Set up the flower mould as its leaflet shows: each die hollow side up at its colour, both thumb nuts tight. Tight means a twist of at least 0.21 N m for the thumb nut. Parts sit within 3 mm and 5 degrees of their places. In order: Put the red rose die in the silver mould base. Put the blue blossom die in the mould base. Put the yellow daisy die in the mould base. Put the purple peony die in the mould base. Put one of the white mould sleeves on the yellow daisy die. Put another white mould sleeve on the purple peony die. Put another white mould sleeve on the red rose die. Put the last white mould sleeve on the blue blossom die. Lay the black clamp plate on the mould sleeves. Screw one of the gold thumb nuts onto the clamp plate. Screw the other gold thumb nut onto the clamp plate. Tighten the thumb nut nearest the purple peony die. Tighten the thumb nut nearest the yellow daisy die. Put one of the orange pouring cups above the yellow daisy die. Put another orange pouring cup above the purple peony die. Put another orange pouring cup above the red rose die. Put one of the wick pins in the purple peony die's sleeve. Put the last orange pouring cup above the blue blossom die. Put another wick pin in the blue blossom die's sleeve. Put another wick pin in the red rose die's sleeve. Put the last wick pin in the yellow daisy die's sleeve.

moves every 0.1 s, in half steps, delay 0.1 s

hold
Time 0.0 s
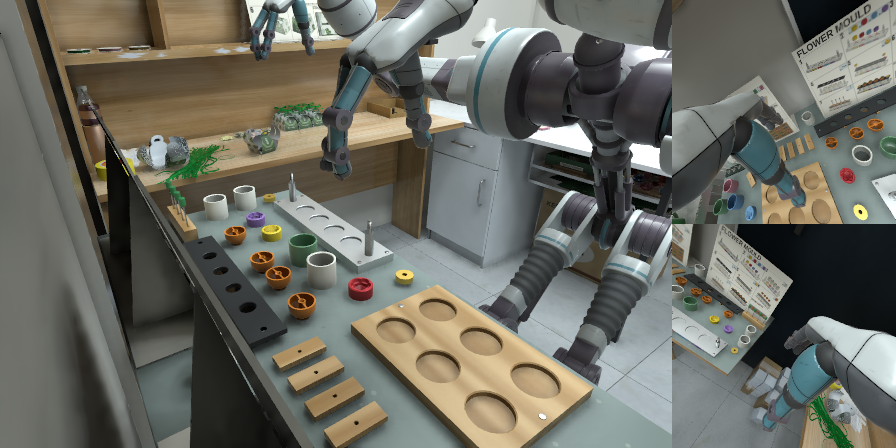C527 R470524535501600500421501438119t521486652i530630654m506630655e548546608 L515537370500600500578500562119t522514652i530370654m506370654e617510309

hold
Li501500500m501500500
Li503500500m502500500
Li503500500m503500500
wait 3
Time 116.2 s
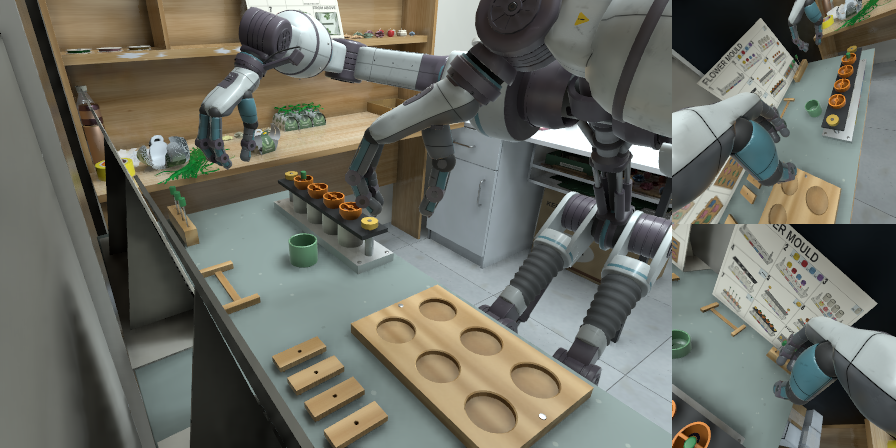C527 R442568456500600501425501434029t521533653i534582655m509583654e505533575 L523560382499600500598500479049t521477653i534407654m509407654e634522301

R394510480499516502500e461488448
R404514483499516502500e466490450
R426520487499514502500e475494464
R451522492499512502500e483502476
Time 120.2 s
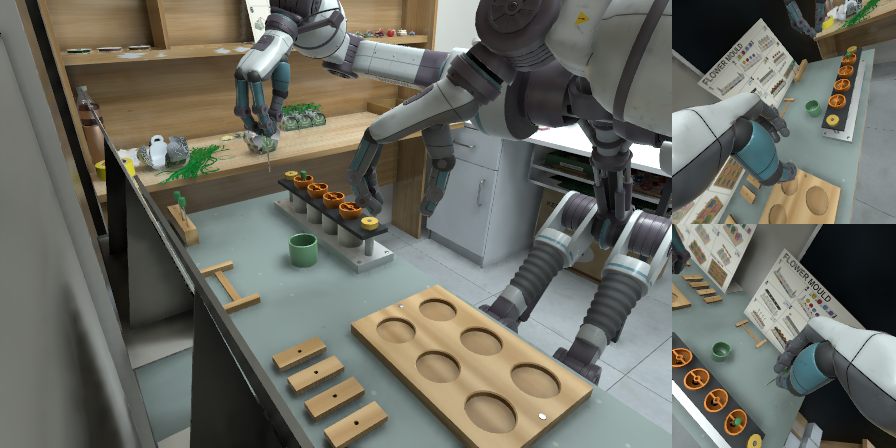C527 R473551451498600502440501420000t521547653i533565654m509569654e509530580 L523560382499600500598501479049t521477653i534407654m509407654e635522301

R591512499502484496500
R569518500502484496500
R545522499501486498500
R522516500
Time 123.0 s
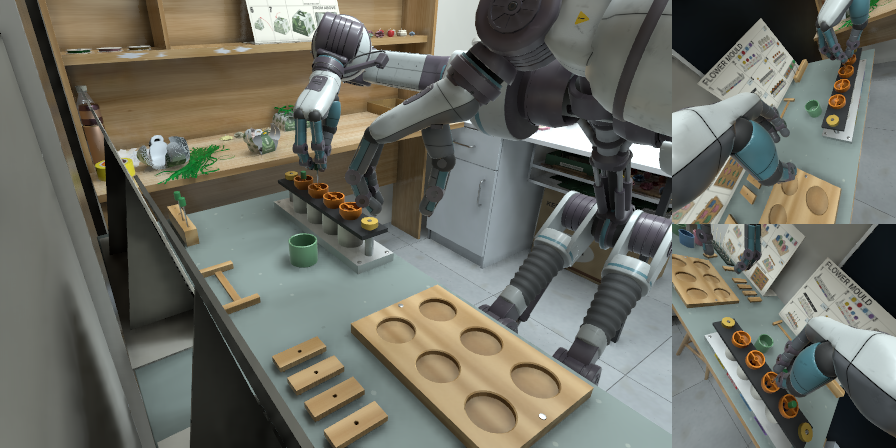C527 R491572451498600497451497413000t522548652i534564655m509570655e517538589 L523560382499600500598501479049t521477653i534407654m509407654e635522301

R500528500
hold
hold
hold
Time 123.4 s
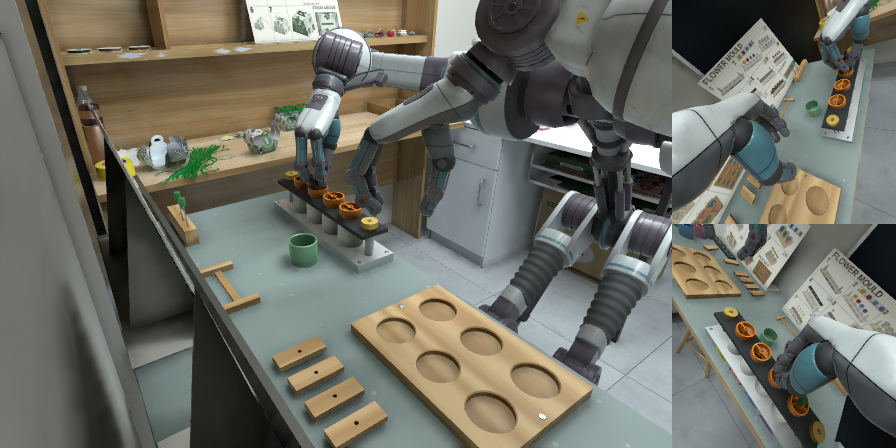C527 R491577452498600497451496413000t522548652i534564655m509569655e518539589 L523560382499600500598501479049t521477653i534407654m509407654e635522301

R500498500t500506498i499498498m499497498
R500496500t500498500i500507500m500503499
Rt500489501i501515502m500510500
Rt500486501i500515501m500512500
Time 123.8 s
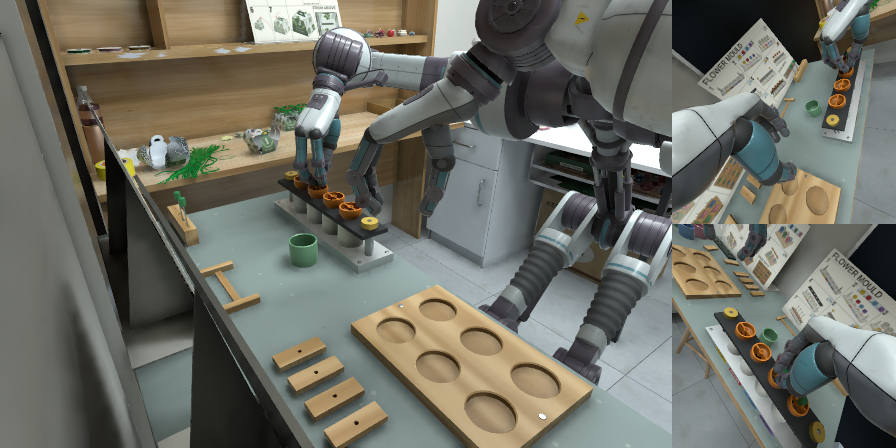C527 R491577452498600497451496413002t522547652i534568654m509571654e518539589 L523560382499600500598501479049t521477653i534407654m509407654e635522301

Ri499512500m500510501
R500498500i499506499m500504500
R500490500
R498480499
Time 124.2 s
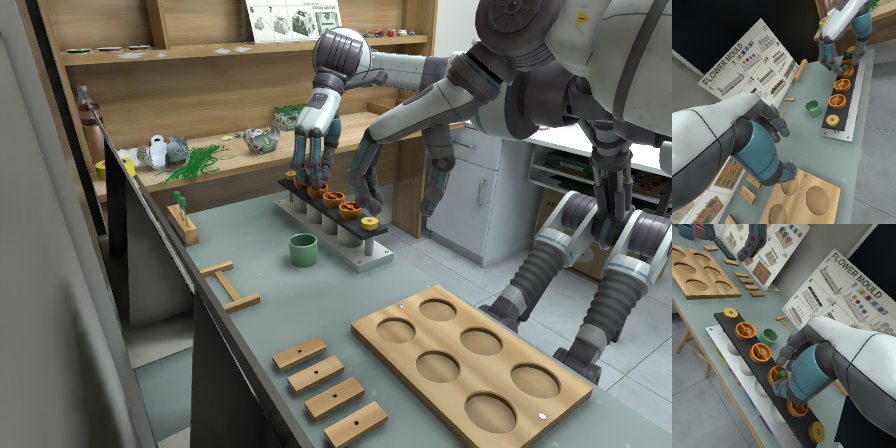C527 R491577452498600497451496413028t522534653i534582655m509582654e518539589 L523560382499600500598500479049t521477653i534407654m509407654e635522301

R483468498500504500500
R464460496501510498500
R435466493501516498500
R412480489501518498500
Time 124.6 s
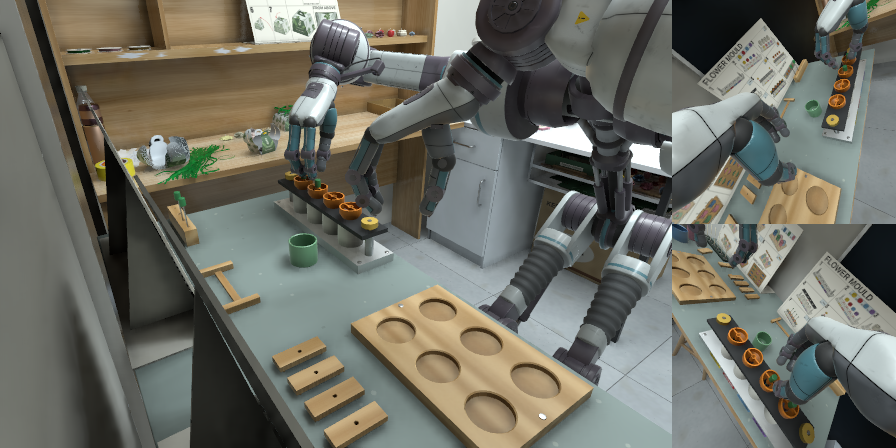C527 R486570451498600497447497415028t522534653i534583655m509582654e515536586 L523560382499600500598501479049t521477653i534407654m509407654e635522301

R398492487501518498500
R395494487500518500500
R395496487502518501500
R397498488502518501500
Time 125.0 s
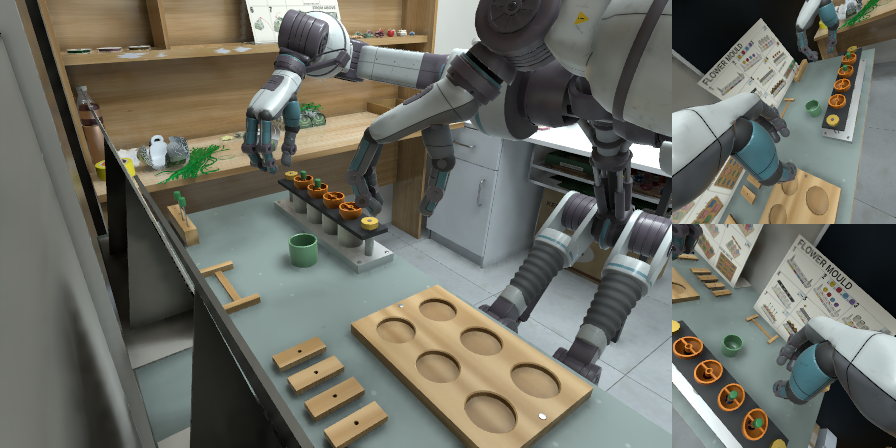C527 R465568449499600498436498423028t522534653i534583655m509582654e508532579 L523560382499600500598500479049t521477653i534407654m509407654e635522301

R398500487502518501500e467486462
R395502487500518500500
R395506487500518500500
R397506488501518503500
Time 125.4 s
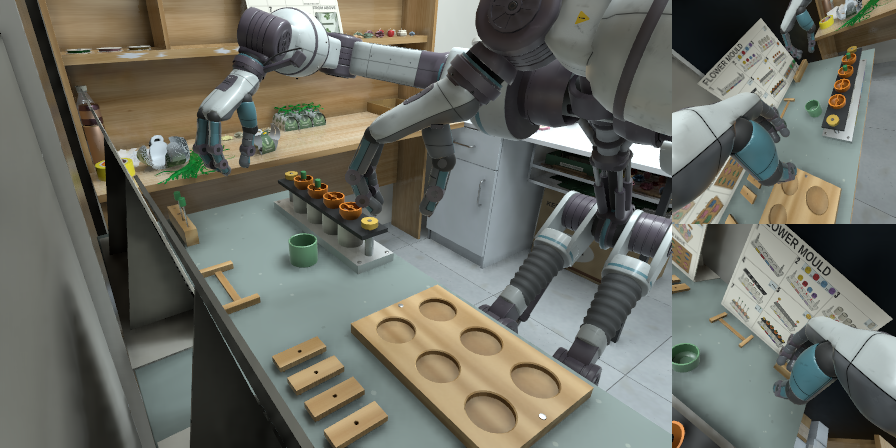C527 R444568446501600499427500431028t522534653i534583655m509582654e502528571 L523560382499600500598500479049t521477653i534407654m509407654e635522301

R404508487501518503500
R414512490502518501500
R435518491500518500500e480498468
R458522495499516502500
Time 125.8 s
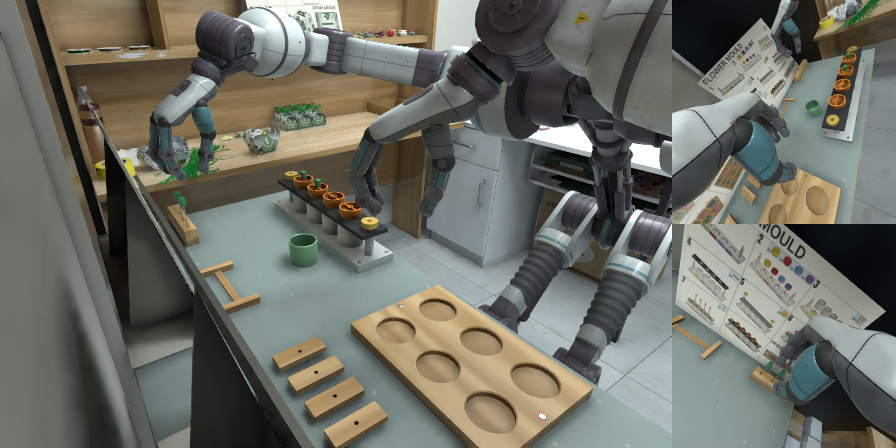C527 R425570444501600500419501441028t522534653i534583655m509582654e496525562 L523560382499600500598500479049t521477653i534407654m509407654e635522301

R479518499501510503500
hold
hold
hold
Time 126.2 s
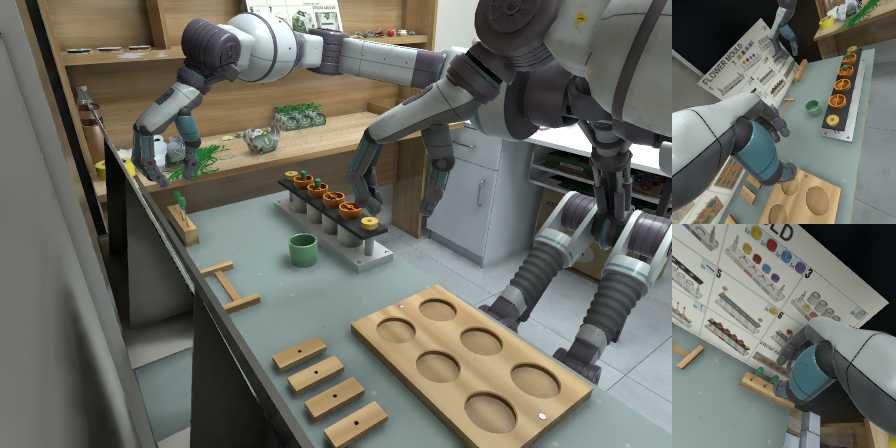C527 R421572444501600501416501446028t522534653i534583655m509582654e495526560 L523560382499600500598500479049t521477653i534407654m509407654e635522301

R502514501t500502500i500498500m500499500
R501528503t500505500i500495500m500496500
R499534502i500495500
R500532500t499504500i500495500m500495500
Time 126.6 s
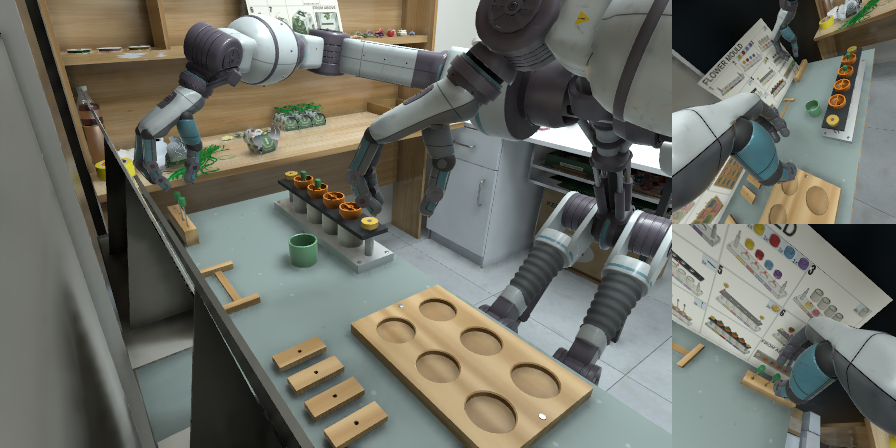C527 R421576444501600501416501446022t522537653i534579655m509580654e495527561 L523560382499600500598501479049t521477653i534407654m509407654e635522301

R501526498t499504500i500495500m500495500
R500518500t500504500i500495500m500495500
R500508500t500504500i500494500m500495500
Rt500504500i500494500m500495500
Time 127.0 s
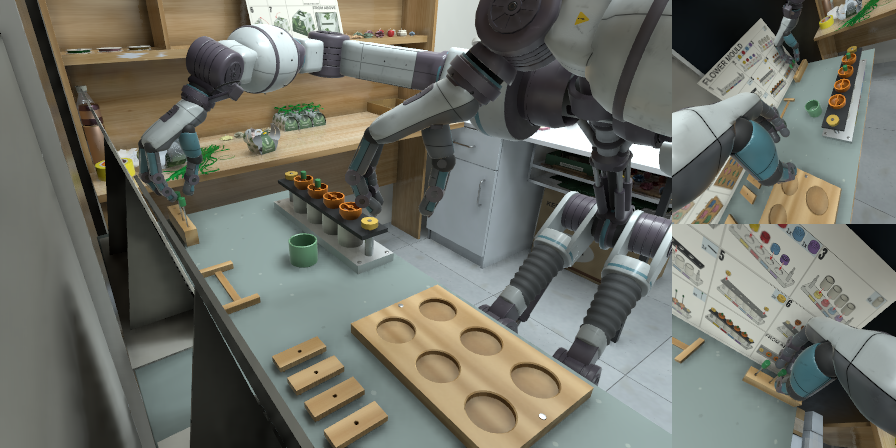C527 R421581444500600501416501446011t521542653i534573655m509574654e495527561 L523560382499600500598500479049t521477653i534407654m509407654e635522301

Rt500504500i500494500m500495500
Rt500504500i500494500m500495500
Rt500499500m500495500
Rt500503499i499498499m500499499
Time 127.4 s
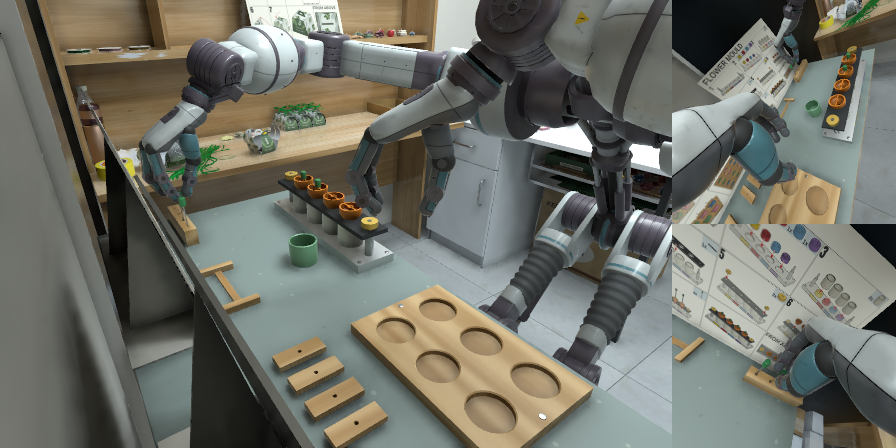C527 R422581444500600501416501446003t521545654i534567655m509568655e495527561 L523560382499600500598501479049t521477653i534407654m509407654e635522301

Rt501508497i499498498m500499498
Rt501512496i499498498m500498498
R500498500t501510497
R500484500i499495499
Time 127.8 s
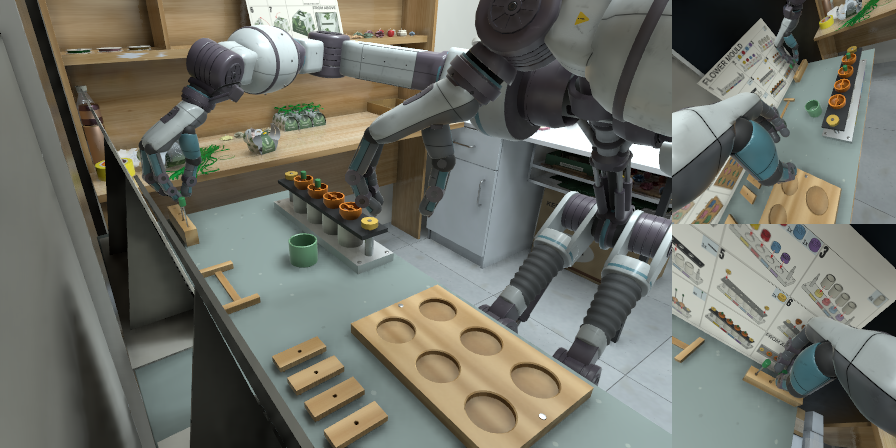C527 R421581444500600501416501446001t522547652i534567654m509568654e495527561 L523560382499600500598500479049t521477653i534407654m509407654e635522301

R500464500
R503438499500496500500
R507420499500494500500e501484498
R529410499500490500500e504484502
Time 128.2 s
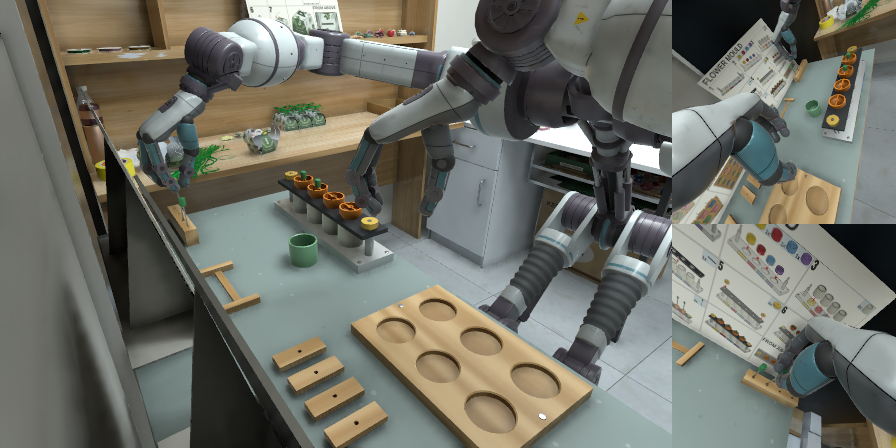C527 R422572444500600500417501445000t522547652i534566655m509569654e496525561 L523560382500600500598500479049t521477653i534407654m509407654e635522301

R555414497503486499500e507484508
R580430496503484499500e512490517
R596450493501482498500e513498519
R605470493501482498500
